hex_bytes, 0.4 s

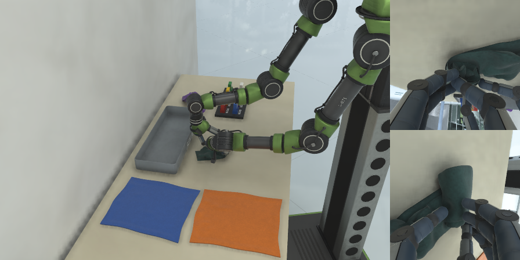R 62 1030 1431, 66 75 -9, 74 -67 -10, 20, tips 0 -19 145, 12 18 146, -12 18 146. L 88 1033 1377, 27 74 61, -91 0 41, 0, tips 0 3 145, 12 -3 147, -12 -3 147. Base. Camera 1080, -2 55 83, 100 4 0

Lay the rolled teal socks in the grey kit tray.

7FE8C371DAFB7CF85ED6A800800800800800800800800800800800800800800800FFF800800800800800800800800800800800800
